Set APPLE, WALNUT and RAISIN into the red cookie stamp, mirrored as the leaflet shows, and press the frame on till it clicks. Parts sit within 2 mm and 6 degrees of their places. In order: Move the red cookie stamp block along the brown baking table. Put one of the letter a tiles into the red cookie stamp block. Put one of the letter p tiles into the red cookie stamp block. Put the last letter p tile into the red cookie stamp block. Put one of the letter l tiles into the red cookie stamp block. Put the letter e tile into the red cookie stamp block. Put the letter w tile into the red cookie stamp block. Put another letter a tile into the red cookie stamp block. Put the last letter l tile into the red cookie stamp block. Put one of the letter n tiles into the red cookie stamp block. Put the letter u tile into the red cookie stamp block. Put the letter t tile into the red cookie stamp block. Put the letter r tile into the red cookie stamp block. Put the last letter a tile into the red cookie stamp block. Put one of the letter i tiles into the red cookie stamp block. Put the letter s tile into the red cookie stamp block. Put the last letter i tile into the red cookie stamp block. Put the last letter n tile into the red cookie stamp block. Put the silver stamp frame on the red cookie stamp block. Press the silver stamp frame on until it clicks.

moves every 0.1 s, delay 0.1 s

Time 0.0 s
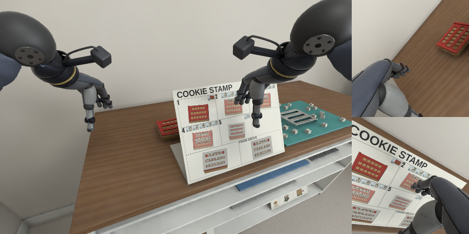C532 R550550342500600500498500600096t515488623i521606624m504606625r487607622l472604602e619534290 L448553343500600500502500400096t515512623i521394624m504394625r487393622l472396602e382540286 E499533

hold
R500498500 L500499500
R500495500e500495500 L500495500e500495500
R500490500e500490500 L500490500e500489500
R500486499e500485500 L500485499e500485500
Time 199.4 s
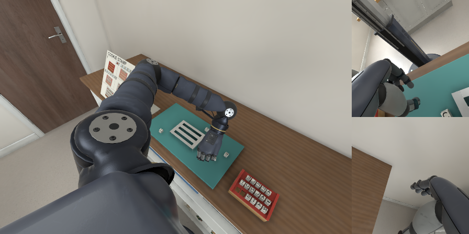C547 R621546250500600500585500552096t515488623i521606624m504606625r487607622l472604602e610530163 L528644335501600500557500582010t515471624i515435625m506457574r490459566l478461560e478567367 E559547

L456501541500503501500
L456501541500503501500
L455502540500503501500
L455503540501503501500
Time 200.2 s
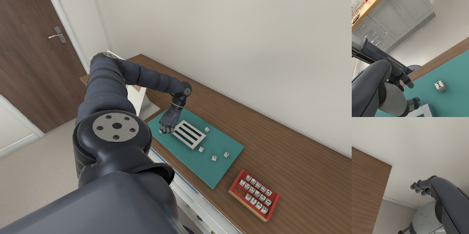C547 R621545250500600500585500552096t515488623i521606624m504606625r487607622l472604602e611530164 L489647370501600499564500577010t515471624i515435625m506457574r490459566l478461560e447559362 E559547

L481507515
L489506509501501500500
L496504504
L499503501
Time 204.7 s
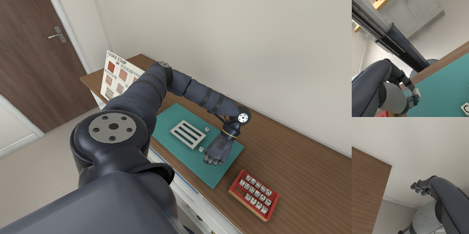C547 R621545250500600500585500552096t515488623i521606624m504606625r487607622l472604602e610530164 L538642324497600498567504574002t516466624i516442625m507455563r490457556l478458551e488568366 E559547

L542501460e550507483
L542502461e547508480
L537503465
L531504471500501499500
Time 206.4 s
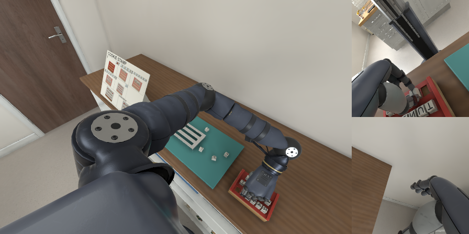C547 R621546250500600500585500552096t515488623i521606624m504606625r487607622l472604602e610530164 L566649298497600497568504573002t516466624i516442625m507455563r490457556l478458551e522578350 E559547

L500504500
L500504500
Le501498500
hold
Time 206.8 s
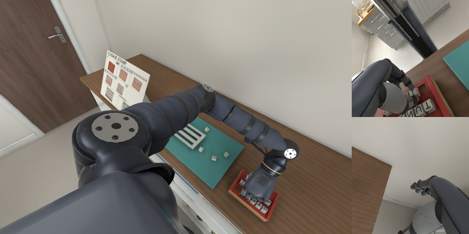C547 R621546250500600500585500552096t515488623i521606624m504606625r487607622l472604602e610530164 L566651298497600497568504573002t516466624i516442625m507455563r490457556l478458551e522579349 E559547

hold
Lt501491497i501509497
Lt500497499i500503499
Lt500501500i500499500
Lt500502500i500498500
Lt500503500i500497500
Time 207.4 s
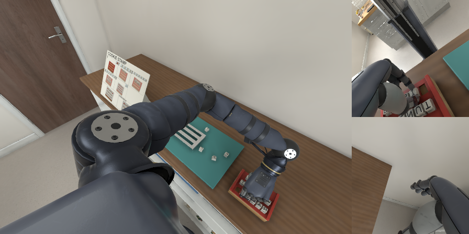C547 R621546250500600500585500552096t515488623i521606624m504606625r487607622l472604602e610530164 L566651298497600497568504573004t516467624i516440625m507456563r490457556l478458551e523579350 E559547

Lt500504500i499496500
hold
Li500498500m500500502r500501501l500501501
L500498500i500499500m500501505r500502504l500500503
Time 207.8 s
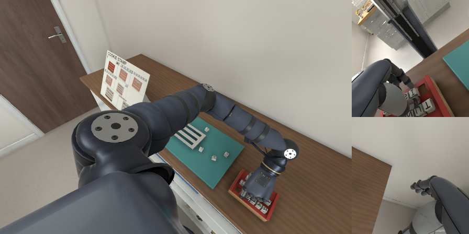C547 R621546250500600500585500552096t515488623i521606624m504606625r487607622l472604602e610530164 L566651298497600497568504573010t515470624i515436625m507456563r490457556l478458551e522579350 E559547

L499490500502500499500
L499483500503500497500m500500505r500501504l501502504
L498486502502496498500m500500505r500500504l501501503
L496492505500491500500m500500505r500500504l500501502
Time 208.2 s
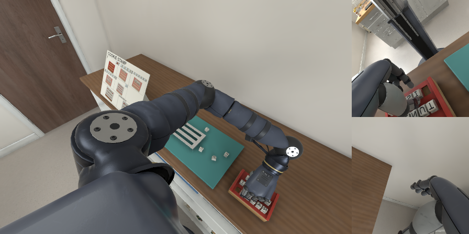C547 R621546250500600500585500552096t515488623i521606624m504606625r487607622l472604602e610530164 L566646298500600500567500574010t515471624i515435625m507456569r490459561l478459555e522576351 E559547

L495496510500485500500r500500504l500500502
L493498515500479500500m500500502r500500502e473495517
L490499519500473500500r500500502e465494520
L488499521500469500500l500500501e458495520
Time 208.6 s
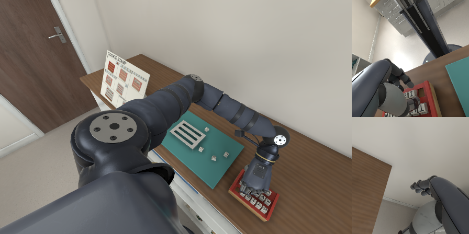C547 R621546250500600500585500552096t515488623i521606624m504606625r487607622l472604602e610530164 L563645303500600500545500589010t515471624i515435625m507457573r490459565l478460557e513575356 E559547

L488499521500468500500
L489499522500468499500
L488500522499467499500l501501501
L488500521499467500500
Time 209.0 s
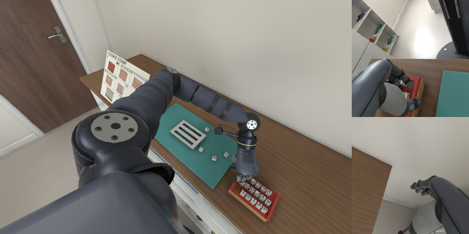C547 R621545250500600500585500552096t515488623i521606624m504606625r487607622l472604602e610530164 L558644313500600500497500600010t515471624i515435625m507457574r490459566l478460558e494573364 E559547

L489500521500468500500e460490506
L489500522500468500500e461488504
L488501522500467500500l500500501e462490501
L488502521500467500500e464491499
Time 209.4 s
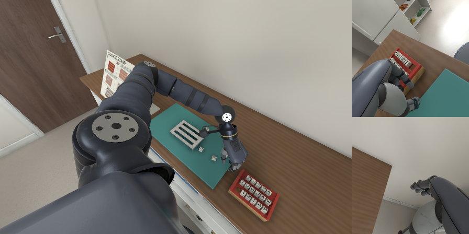C547 R621545250500600500585500552096t515488623i521606624m504606625r487607622l472604602e610530164 L553644323500600500448500586010t515471624i515435625m507457574r490459566l479461559e475569367 E559547

L488503521500468500500e468490498
L489504521500468500500
L491505519500471500500
L492506515500476500500
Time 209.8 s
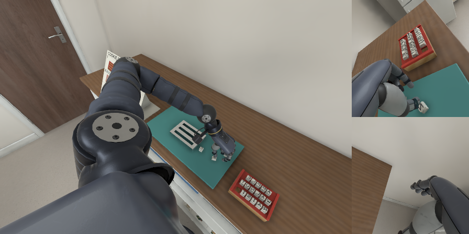C547 R621546250500600500585500552096t515488623i521606624m504606625r487607622l472604602e610530163 L548646332500600500414500551010t515471624i515435625m507457574r490459566l479461560e461565366 E559547

L493507511500483500500
L496508507500489500500
L498507504500494500500
L500504502
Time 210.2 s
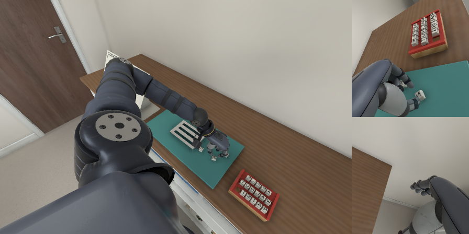C547 R621545250500600500585500552096t515488623i521606624m504606625r487607622l472604602e610530164 L546649336500600499404500529010t515471624i515435625m507457574r490459566l479461560e455564365 E559547

hold
hold
hold
L500505499501500500500
L500510499
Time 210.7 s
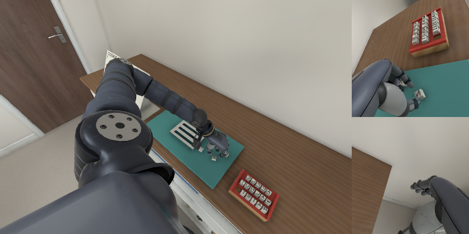C547 R621546250500600500585500552096t515488623i521606624m504606625r487607622l472604602e610530164 L546650337500600499404500529010t515471624i515435625m507457574r490459566l479461560e455565365 E559547

L500511500
L500510500
L500508500
L500505500
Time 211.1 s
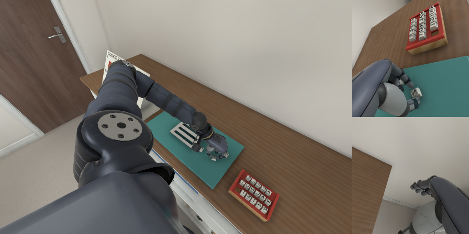C547 R621546250500600500585500552096t515488623i521606624m504606625r487607622l472604602e610530164 L546654336500600500404500529010t515471624i515435625m507457574r490459566l479461560e457567365 E559547

hold
hold
L500500500
Lt499496500i500505500
hold
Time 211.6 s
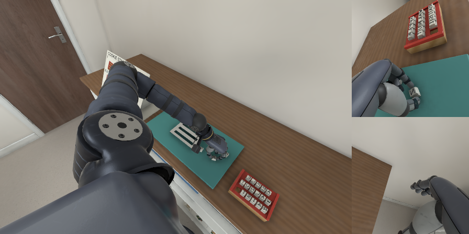C547 R621546250500600500585500552096t515488623i521606624m504606625r487607622l472604602e610530164 L546656337500600500404500529010t515471624i515435625m507457574r490459566l479461560e457567365 E559547

Lt500496500i501505500
Lt500499499
Lt501494498i501507498m500500499r500500498l500500499
Lt501493498i501507497m500500497r500500497l500500497
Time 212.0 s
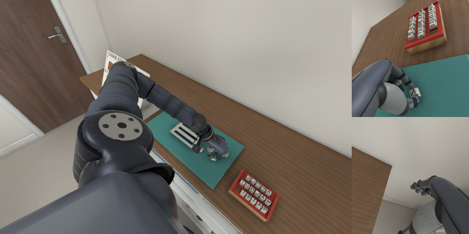C547 R621546250500600500585500552096t515488623i521606624m504606625r487607622l472604602e610530164 L546656337500600500404500529006t515469624i516439626m507457574r490459566l479461560e457567365 E559547

Lt501492498i501507497
Lm500500497r500500497
Lt501492498m500500497r500500497l501499498
Lt501491498i501507499m500500497l501499498
Lt501490498i501508498m500500497r500500497l501499498
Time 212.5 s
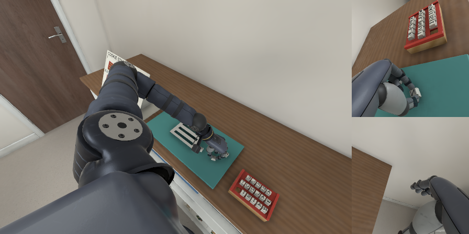C547 R621546250500600500585500552096t515488623i521606624m504606625r487607622l472604602e610530164 L546656337500600500404500529003t515467624i516441625m507457570r490460562l479460557e457567365 E559547

L500495500t501490497i501509497m500500497l500500498
L500486500t502488496i502511496m500500497r500499497l500500498
L501481499499499499500
L502482496499497497500t502488496i502512496m500499498r500499498l500499498
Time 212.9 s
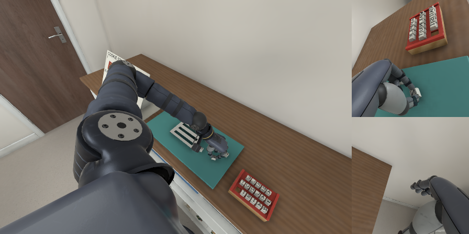C547 R621546250500600500585500552096t515488623i521606624m504606625r487607622l472604602e610530163 L546653337500600500404500528002t515466624i516442625m507456566r490459559l479460554e456566365 E559547

L507485490499492497500
L515485481499486499500m500499498r499499498l500499498
L525484475500481500500
L535484472501475500500
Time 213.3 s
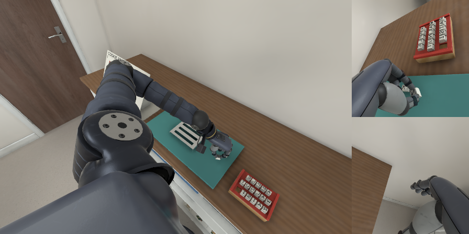C547 R621545250500600500585500552096t515488623i521606624m504606625r487607622l472604602e611530164 L550645332503600499401503516003t516466624i516442625m507455564r490458557l478459552e456567365 E559547

L537487470500472500500e552531499
L533491469500470499500e558533494
R500500500 L521496469501469499500
L506502469500469500500
